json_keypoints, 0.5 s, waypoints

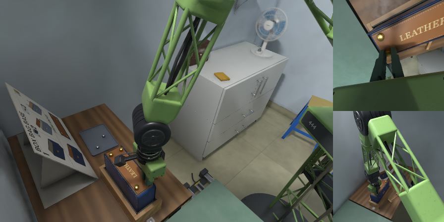R 784 74 147, 0 0 -100, 46 -89 0, 14. Base. Camera 810 445 730, -13 -77 -62, -99 8 9
{"arm": {"points": [784.2, 73.6, 266.6, 776.5, 88.6, 146.6, 791.8, 58.6, 146.6]}, "base": [0.0, 0.0, 0.000]}

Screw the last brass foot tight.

{"arm": {"points": [784.3, 73.7, 267.3, 776.6, 96.8, 147.3, 791.9, 50.6, 147.3]}, "base": [0.1, 0.1, 0.000]}
